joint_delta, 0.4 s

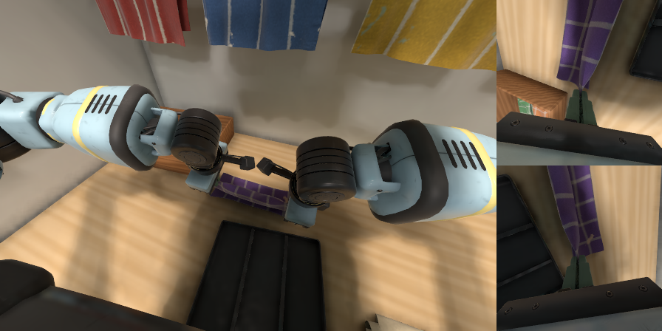R joints 125 23 -93 119 72 -88 13, 464 -42 79, 34 2 -94, 93 -13 34, 2. L joints 131 40 -100 122 73 -87 -13, 496 169 82, 34 12 -93, -94 12 -33, 2. Torso joints 342. Base. Head 12 45. Camera 215 17 445, 69 15 -71, 21 -98 0

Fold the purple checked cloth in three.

R491496494519487497524498 L491508495525486499518498 B500500500 E500500
